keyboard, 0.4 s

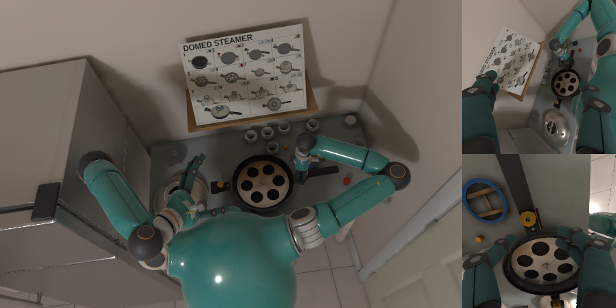R 133 1213 633, -5 100 1, -10 0 -100, 65, tips 0 -46 145, 12 37 147, -12 35 146. L -143 744 369, 48 45 75, 37 68 -64, 126, tips 0 75 145, 12 -74 147, -12 -74 147. Base. Camera 2178, -10 85 52, 99 12 0

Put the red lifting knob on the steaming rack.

R> d105 r8 s1 k1 q10 l1 x22 thumb 0 8 0 index 0 -3 0 middle 0 -2 0
